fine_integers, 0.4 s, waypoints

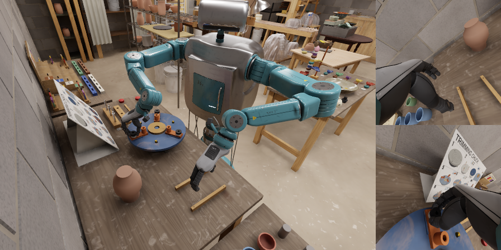R 547 -125 118, 0 0 -100, 53 -85 0, 22, tips 14 25 124, 24 61 126, 7 64 125. L 557 301 171, -1 -1 -100, -100 0 1, 78, tips 15 0 124, 24 -93 125, 6 -93 125. Base. Camera 910 510 706, -61 -50 -61, -65 76 3
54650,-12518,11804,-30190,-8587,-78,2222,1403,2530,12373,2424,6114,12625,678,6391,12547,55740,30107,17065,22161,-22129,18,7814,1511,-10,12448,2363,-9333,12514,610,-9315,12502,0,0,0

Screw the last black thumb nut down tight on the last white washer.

54406,-12350,11843,-31039,4931,-10,721,1810,3628,12173,2232,5205,12350,610,5663,12241,55732,30137,17076,22155,-22134,41,7841,1506,21,12432,2360,-9353,12512,607,-9334,12503,0,6,2
